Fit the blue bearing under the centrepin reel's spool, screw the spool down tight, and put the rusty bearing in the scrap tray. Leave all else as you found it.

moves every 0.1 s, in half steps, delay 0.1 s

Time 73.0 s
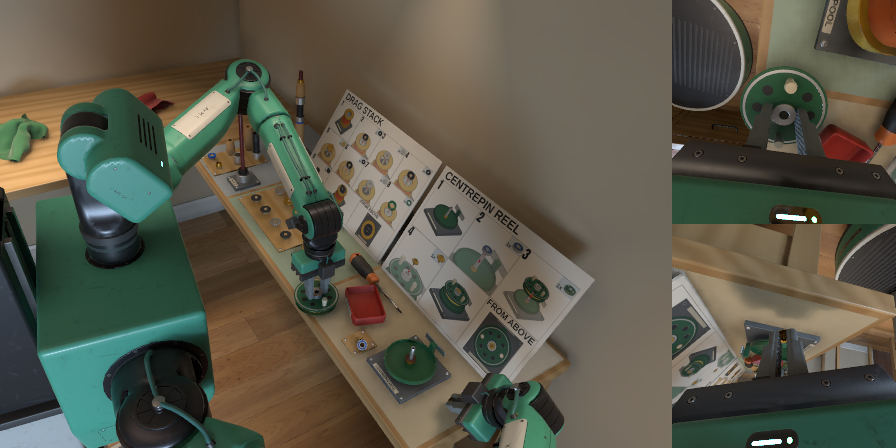C539 R569727404467577555437526426008e543659296 L504731475500600500586500551037e458640548

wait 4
L498498499
hold
L499498498
hold
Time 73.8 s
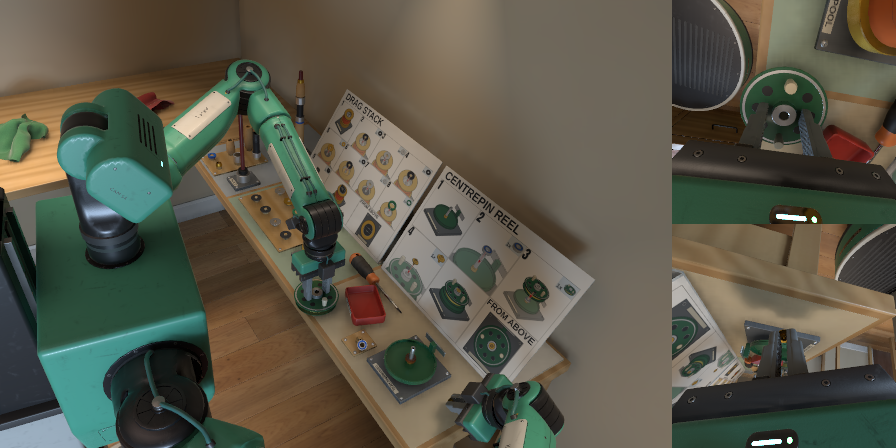C539 R569727404467577555437526427008e543659296 L504731475500600500586500551038e458640548

hold
hold
L498494499
L498486499
L498474499
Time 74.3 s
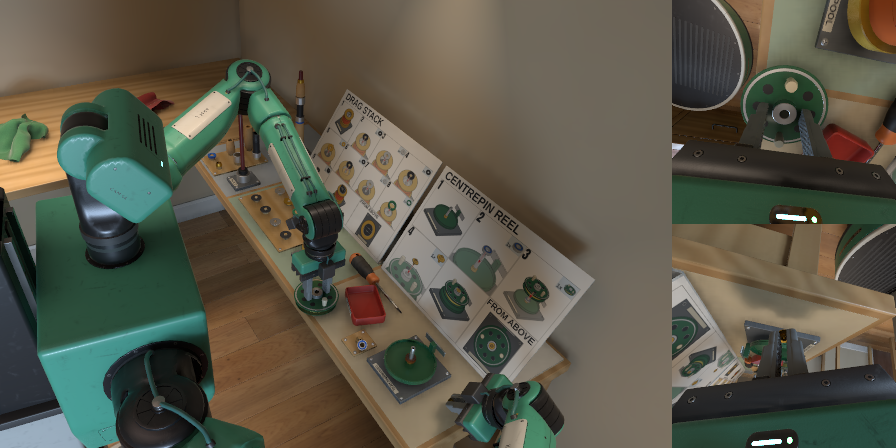C539 R569727404467577555437526427008e543659296 L504730475500600500586500551038e458639548

L500462500
L503442497
L510430488500500500496e497462491
L530444470e527466473
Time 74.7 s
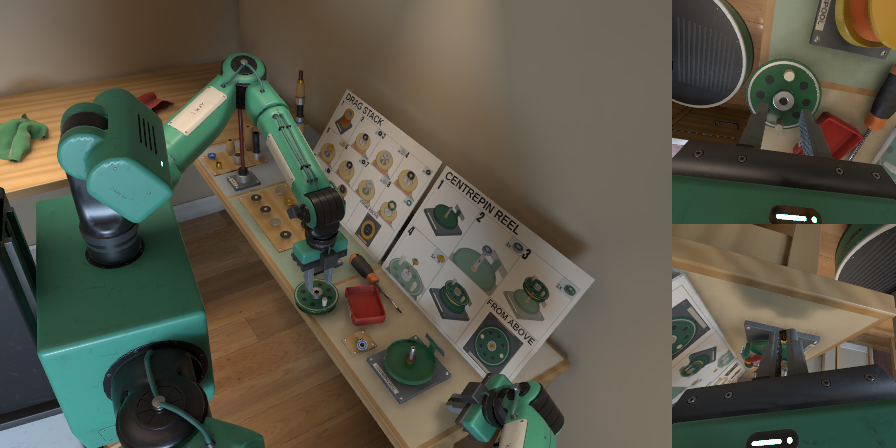C539 R569727404467577555437526426008e543659296 L505720474500600500586500551036e456634547

L551466451e557480457
L568486435e580494443
L577494427e588500433
L578498423e585504428
